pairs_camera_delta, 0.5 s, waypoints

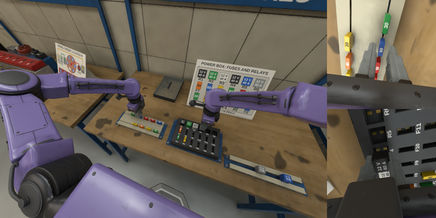R 212 90 625, 0 63 77, -34 73 -59, 27. L -148 30 702, 0 63 78, 34 -73 59, 22. Base. Head 22 51. Camera 624, 0 -63 -78

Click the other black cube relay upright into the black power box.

R: position x=+0 y=+14 z=+18 grip=-27 | L: position x=+0 y=+0 z=+0 | base forward=+0 left=+0 turn_left=+0.0
